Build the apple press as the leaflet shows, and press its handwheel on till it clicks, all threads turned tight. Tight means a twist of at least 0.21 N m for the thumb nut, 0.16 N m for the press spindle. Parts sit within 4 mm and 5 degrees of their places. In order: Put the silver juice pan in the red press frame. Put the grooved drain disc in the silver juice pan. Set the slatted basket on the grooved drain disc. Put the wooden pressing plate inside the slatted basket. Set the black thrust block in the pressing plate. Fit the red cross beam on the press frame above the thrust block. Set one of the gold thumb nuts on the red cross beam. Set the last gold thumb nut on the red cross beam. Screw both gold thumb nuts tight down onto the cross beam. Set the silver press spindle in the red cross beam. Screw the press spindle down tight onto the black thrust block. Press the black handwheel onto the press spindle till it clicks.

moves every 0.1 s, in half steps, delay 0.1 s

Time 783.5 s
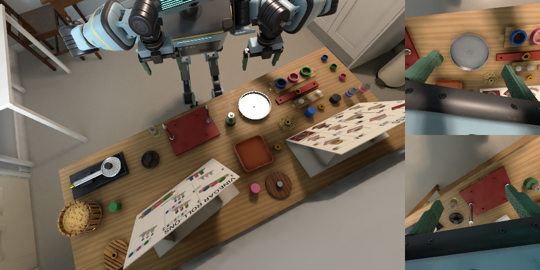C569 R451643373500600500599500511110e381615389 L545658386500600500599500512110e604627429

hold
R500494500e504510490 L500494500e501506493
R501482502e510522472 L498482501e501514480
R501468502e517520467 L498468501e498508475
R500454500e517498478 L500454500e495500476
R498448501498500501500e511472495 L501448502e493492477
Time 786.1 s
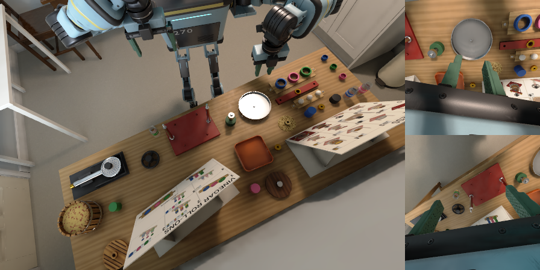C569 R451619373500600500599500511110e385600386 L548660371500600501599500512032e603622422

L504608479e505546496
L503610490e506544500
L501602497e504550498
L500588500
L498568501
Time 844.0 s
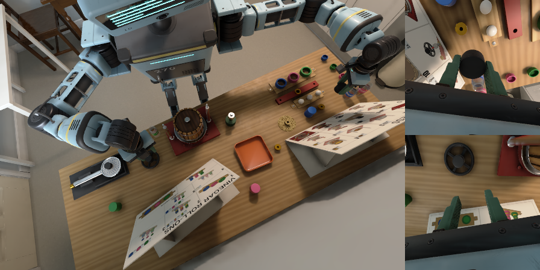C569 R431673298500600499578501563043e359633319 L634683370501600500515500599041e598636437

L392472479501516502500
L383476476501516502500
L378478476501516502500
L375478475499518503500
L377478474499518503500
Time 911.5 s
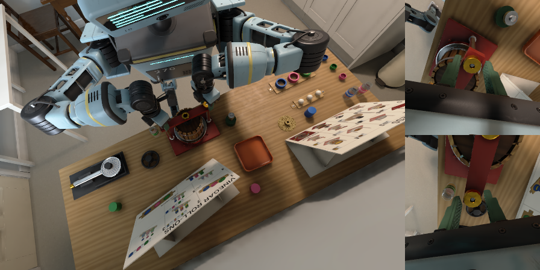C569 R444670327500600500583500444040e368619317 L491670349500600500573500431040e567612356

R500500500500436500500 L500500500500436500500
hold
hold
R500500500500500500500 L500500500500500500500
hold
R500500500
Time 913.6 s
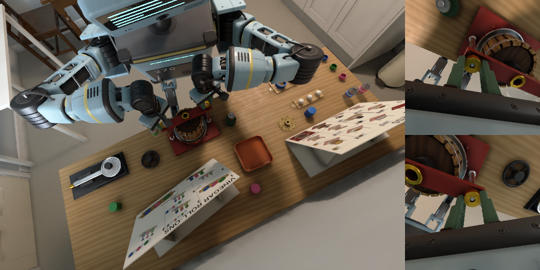C569 R444670327500600500433500425027e368611320 L491670349500600500411501455027e567623353

R499502498500596500500e500480506 L500500500498606501500e502516495
R499502498500598500500 L500500500498608501500
R499502498500598500500 L500500500498606501500
R499502498498592501500 L500500500500600500500
R499502498498556501500 L500500500500562500500e502506499
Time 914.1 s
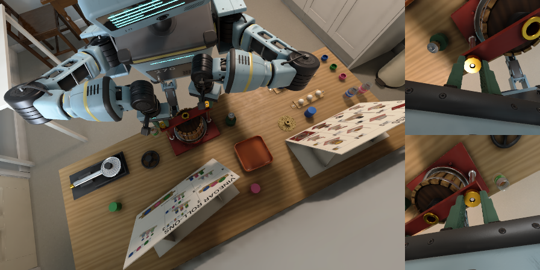C569 R444670328500600500400500499027e369607321 L491670349501600500409501542027e566627352

R499502498500518500500
hold
hold
R499502498500532500500e500488504
R499502498500560500500
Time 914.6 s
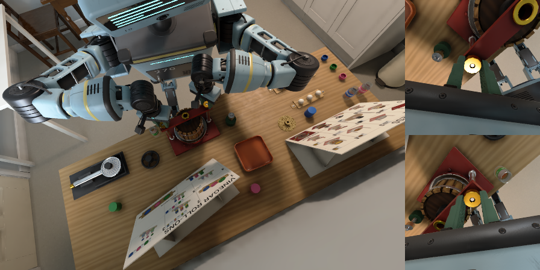C569 R444670328500600500403500525027e369604322 L491670349501600500418501557027e566628352

R499502498498544501500
hold
hold
R497502499500502500500
hold
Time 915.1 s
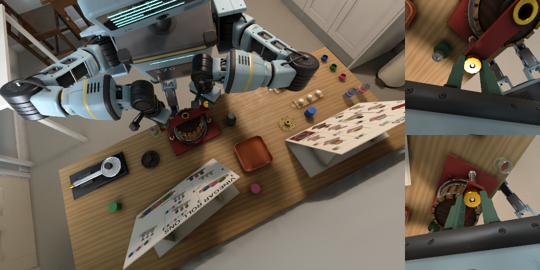C569 R444670328500600500410500543027e369603322 L491670349501600500418501557027e566628352

R497502499500502500500 L500500500500504500500
R499502498500514500500 L500500500500514500500
R499502498500524500500 L500500500500522500500
R499502498500518500500 L500500500500518500500
hold
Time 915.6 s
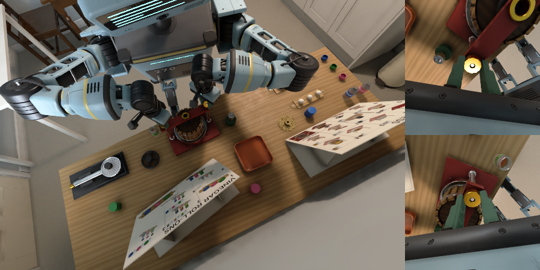C569 R445670328500600500415500552027e369603322 L491670349501600500423500563027e566629352

hold
R499502498500502500524 L500500500500504500518
hold
hold
hold
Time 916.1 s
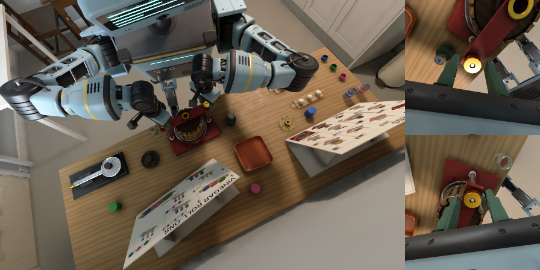C569 R444670327500600500416500554051e369603322 L491670349501600500424500565045e566629351

R500496500 L500496500
R498480501 L500478500
R497464499 L506458500
R490470491500498500500 L527460498500498500500
R482492482500496500500 L552476496
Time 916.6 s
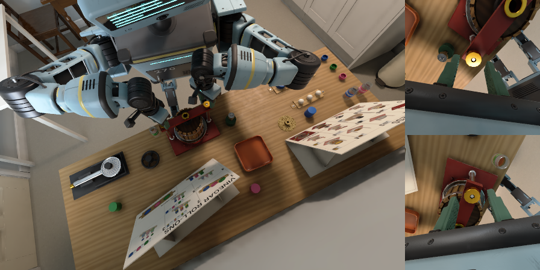C569 R444665327500600500416500554051e368601323 L492664349500600500425501566045e566626352

R466518464500490500500 L581492493501494502500
R452540450500482500500 L598506491500492500500
R439554440500478500500e445542507 L583532492e565528571
R432560435498478501500e444542512 L559558496500498500500e548534560
R430560433498476501500e447544513 L532576498
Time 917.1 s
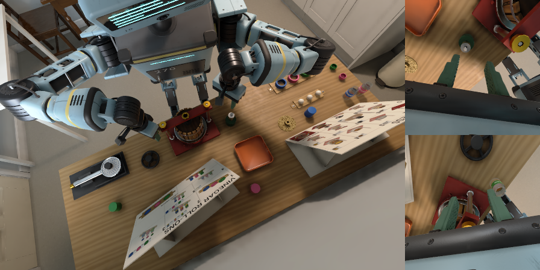C569 R429676313500600500408500539051e354611326 L515669347500600500421500562045e586632371

R436560438500478500500 L513578499
R449562449500486500500 L504564498
R468560468498492501500 L500544500
R485548484 L500520500
R494536496 L500506500
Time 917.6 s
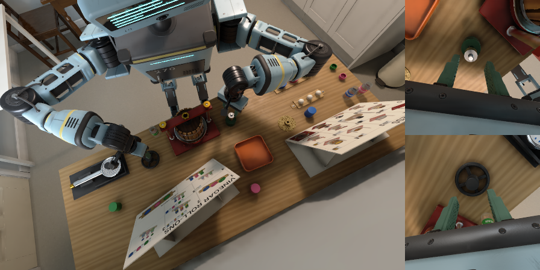C569 R417691302500600500404500528051e347620327 L516684347500600500421500562045e587640374

R499518498
hold
hold
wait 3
R501498502
hold
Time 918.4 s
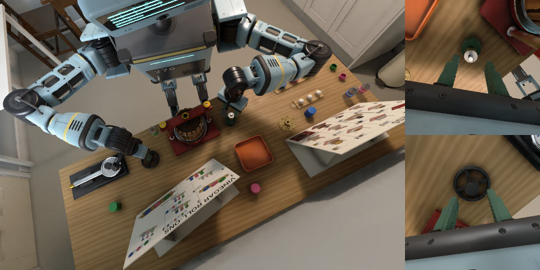C569 R417694301500600499404500528051e347622327 L516684347500600500421500562045e587640374

hold
hold
R503524501502484499500 L507524506
R505548502502472499500 L511548511
R504558500500480500500e511518489 L509558507
R502558499 L503558503e502524510
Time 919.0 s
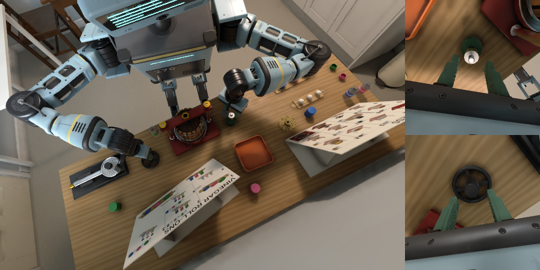C569 R418701302500600500401500515051e349625325 L518690348500600500421500562045e589645377

R500548500e504524494 L501548502
R500534500e503520497 L500532500
R499522503e501514497 L501520502
Re502502499
R498502501
